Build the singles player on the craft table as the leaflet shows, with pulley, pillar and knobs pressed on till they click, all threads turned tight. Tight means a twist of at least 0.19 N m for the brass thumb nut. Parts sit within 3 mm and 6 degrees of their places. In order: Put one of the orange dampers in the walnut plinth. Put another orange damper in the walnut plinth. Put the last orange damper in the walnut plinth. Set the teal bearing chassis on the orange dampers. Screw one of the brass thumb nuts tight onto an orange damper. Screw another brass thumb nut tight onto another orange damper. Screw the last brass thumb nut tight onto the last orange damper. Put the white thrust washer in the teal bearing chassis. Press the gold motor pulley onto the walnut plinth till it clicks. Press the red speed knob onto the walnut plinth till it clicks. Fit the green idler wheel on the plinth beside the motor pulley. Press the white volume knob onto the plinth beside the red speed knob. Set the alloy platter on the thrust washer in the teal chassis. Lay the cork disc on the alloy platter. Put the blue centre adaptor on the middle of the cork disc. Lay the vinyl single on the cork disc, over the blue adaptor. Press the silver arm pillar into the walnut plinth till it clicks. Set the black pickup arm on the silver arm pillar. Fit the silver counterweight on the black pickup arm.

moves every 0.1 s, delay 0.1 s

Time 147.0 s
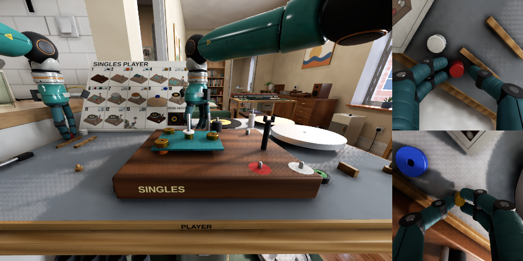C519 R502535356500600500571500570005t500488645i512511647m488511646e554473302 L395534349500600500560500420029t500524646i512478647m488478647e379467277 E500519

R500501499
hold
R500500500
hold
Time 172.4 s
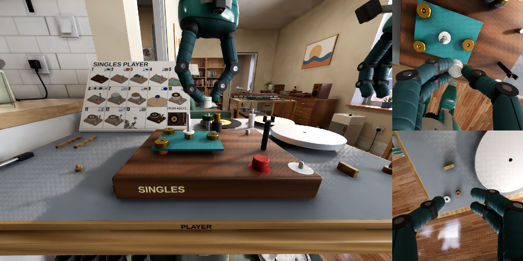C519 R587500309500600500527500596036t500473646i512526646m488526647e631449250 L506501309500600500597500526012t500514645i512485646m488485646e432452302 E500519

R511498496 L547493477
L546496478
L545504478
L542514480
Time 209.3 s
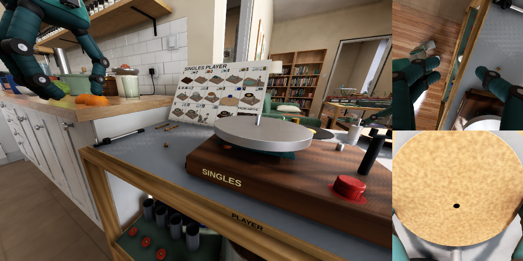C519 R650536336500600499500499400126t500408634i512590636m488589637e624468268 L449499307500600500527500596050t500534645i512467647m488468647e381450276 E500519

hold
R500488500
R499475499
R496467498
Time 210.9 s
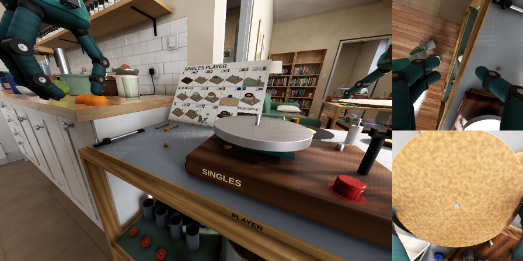C519 R615510330500600500499500400126t500408634i512589636m488589636e629455258 L449499307500600500527500596050t500534645i512467647m488468647e381450276 E500519

R464497492e498496504
R464497492e498498506
R465498493e497501508
R464496493e495500510
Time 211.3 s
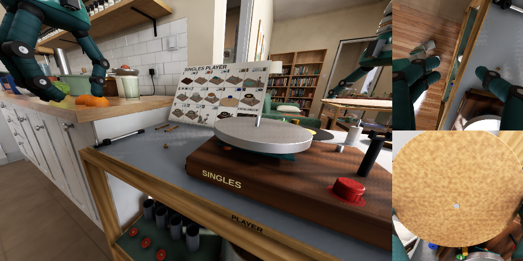C519 R601510328500600500499500400126t500408634i512589636m488589636e628454259 L449500307500600500527500596050t500534645i512467647m488468647e381450276 E500519

R465496493e495500509
R465497493e493500512
R465497493
R465497493
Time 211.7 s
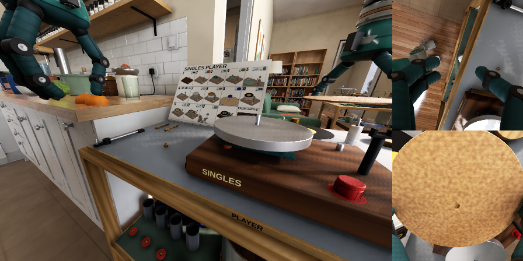C519 R586508325500600500499500400126t500408634i512589636m488589637e625454263 L449499307500600500527500596050t500534645i512467647m488468647e381450276 E500519

R464497493
R465497493499500499500
R465497493t500503503i500494504m500499501
R465497493
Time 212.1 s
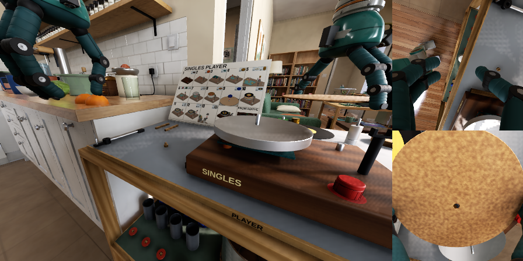C519 R570506323500600500499500400126t500408634i512589636m488589637e621455270 L449499307500600500527500596050t500534645i512467647m488468647e381450276 E500519

R465497493
R465497493t500506504i500493504m500497502
R464497493
R465499493t500507504i500496503m500494504
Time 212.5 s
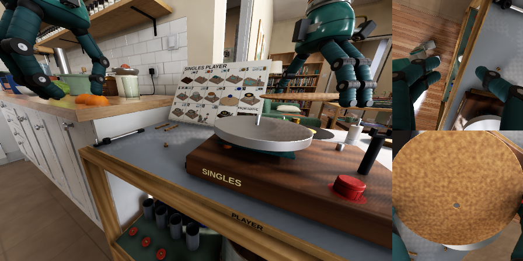C519 R554505320500600499499499400126t500408635i512588638m488589637e614456278 L449499307500600500527500596050t500534645i512467647m488468647e381450276 E500519

R465501493t500505502i500498501m500494503
R467504494t500502502i500500501m500498502e478499517
R479503496t500501502i500497503m500497503e487500510
Rt500501501m500497502e496500503
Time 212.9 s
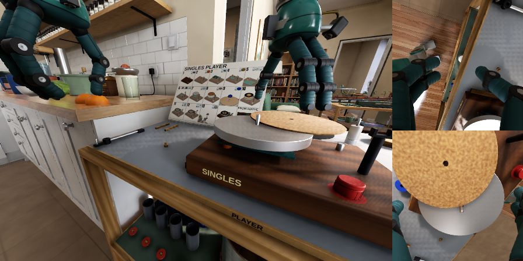C519 R539506317500600499499499400126t500415639i512583641m488583641e605457286 L449499307500600500527500596050t500534645i512467647m488468647e381450276 E500519

R500501500t500505503i500494503m500494503
Rt500506504i500492504m500493504
Rt500504503m500496503
Rt500497498i500505497m500504497
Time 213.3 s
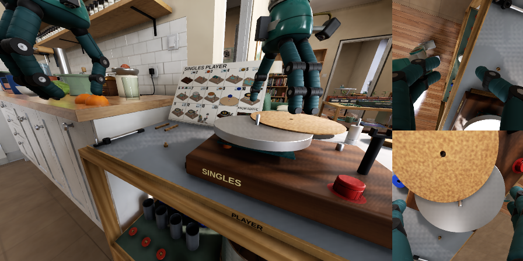C519 R537506317500600499499499400126t500418642i512578644m488579644e604457287 L449499307500600500527500596050t500534645i512467647m488468647e381450276 E500519

Rt500487491i500516489m500514490
Rt500483487i500521487m500519488
Rm500516490
Ri500509494
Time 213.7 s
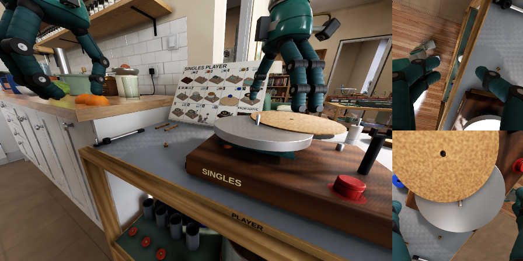C519 R537506317500600499499499400126t500409636i512589638m488588638e604457287 L449499307500600500527500596050t500534645i512467647m488468647e381450276 E500519

hold
Ri500501499m500501499
hold
hold
R505495501500498500500t500498498i500502498m500502498
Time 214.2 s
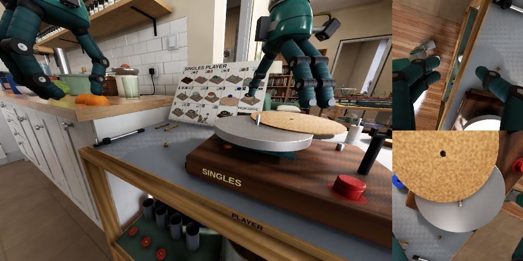C519 R537506317500600499499499400126t500402630i512597632m488597632e604457287 L449499307500600500527500596050t500534645i512467647m488468647e381450276 E500519

R512491503501496500500
R522494507502490500500i500502499m500502499
R531501510502485500500
R531506510502484500500
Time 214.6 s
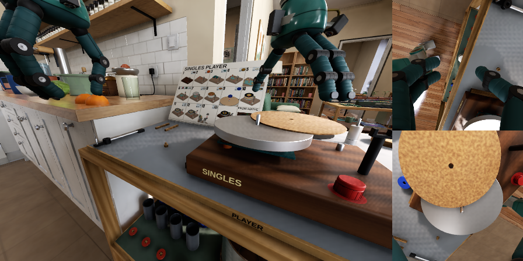C519 R546504320500600501513501401126t500401628i512599631m488599631e610456282 L449499307500600500527500596050t500534645i512467647m488468647e381450276 E500519

R524509508502487500500
R513512504502493500500
R504514501
R500510500
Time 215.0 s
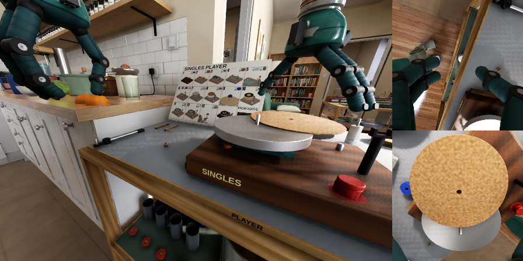C519 R553508322500600504525503403126t500401628i512599631m488600631e614457279 L449499307500600500527500596050t500534645i512467647m488468647e381450276 E500519

hold
hold
hold
R501509499
R501517499
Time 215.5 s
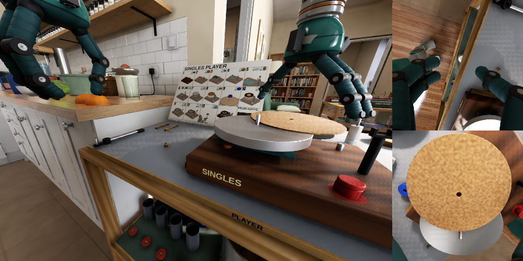C519 R553510322500600504525504403126t500401628i512599631m488599631e614458279 L449499307500600500527500596050t500534645i512467647m488468647e381450276 E500519

R501519499499500500500
R500515500
R500511500
R500508500
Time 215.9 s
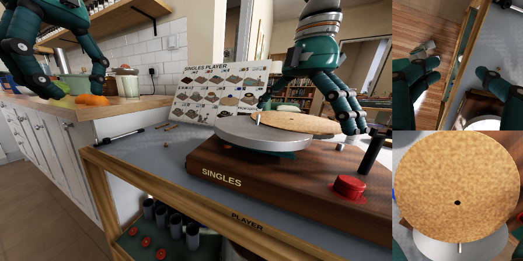C519 R553517321500600503525503403126t500401628i512599631m488599631e615461278 L449499307500600500527500596050t500534645i512467647m488468647e381450276 E500519

R500506500
R500504500
R500502500
hold
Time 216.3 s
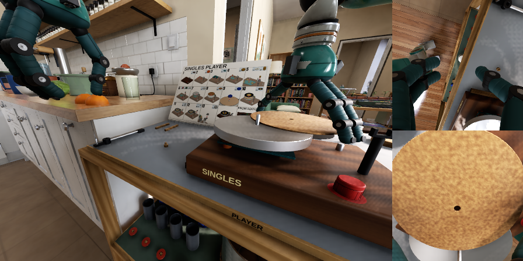C519 R553520321500600503525503403126t500401628i512599631m488599631e615463278 L449499307500600500527500596050t500534645i512467647m488468647e381450276 E500519

hold
Rt500504504i500496502m500496502
R500500500500501500500t500505505i500495503m500495503
Rt500505505i500495503m500495503
R500500500500500500500t500507505i500495503m500495503
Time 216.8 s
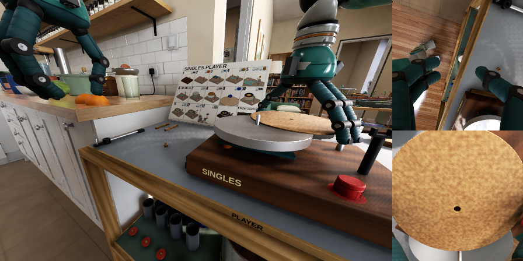C519 R553520321500600503524503403126t500404631i512596633m488596633e615463278 L449499307500600500527500596050t500534645i512467647m488468647e381450276 E500519

Rt500508506i500495503m500495503
Rt500502502i500501500
Rt500503502i500499500m500499500
Ri500498501
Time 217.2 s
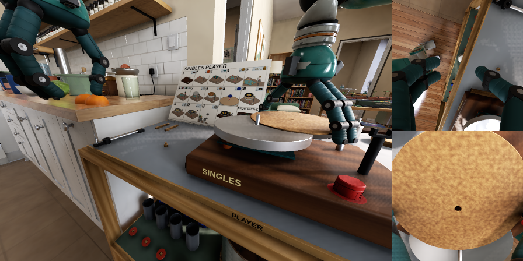C519 R553520322500600503525503403126t500407634i512594634m488593634e615463278 L449499307500600500527500596050t500534645i512467647m488468647e381450276 E500519

R500501500500499500500
Rm500499501
hold
hold
R500500500
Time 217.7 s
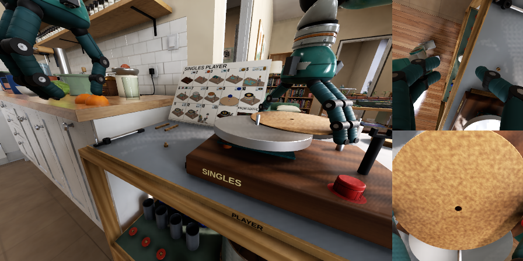C519 R553520322500600503526503403126t500408634i512594634m488594634e615463278 L449499307500600500527500596050t500534645i512467647m488468647e381450276 E500519

hold
R500498500
R500496500
R500489500i500497502m500497502
R498481499500501500500i500497502
R491477498500503500500t500503502i500499501m500498501
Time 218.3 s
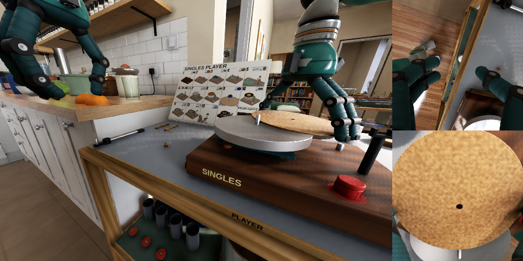C519 R553518321500600503526503403126t500409635i512593635m488593635e615462278 L449499307500600500527500596050t500534645i512467647m488468647e381450276 E500519

R483477496499506500500t500504503i500498501m500498501e488488510
R475484494499508500500t500503502i500496503m500496503
R470493493499510500500t500504503i500494504m500495504
R474499494499509500500t500504503
